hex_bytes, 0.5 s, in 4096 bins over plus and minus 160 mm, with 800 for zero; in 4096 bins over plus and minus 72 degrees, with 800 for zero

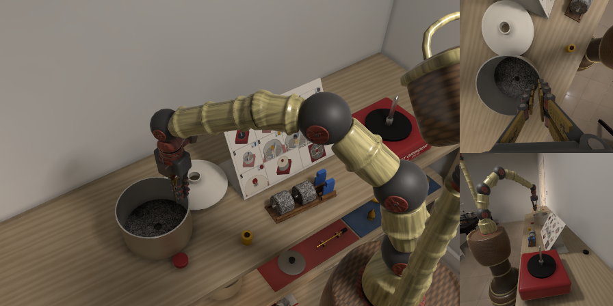R -154 1120 902, 3 100 2, 81 -2 -58, 8. Base. Camera 1360, 0 73 69, 100 1 0

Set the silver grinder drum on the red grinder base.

6E188BA0F7E681E7ACC9A800800800
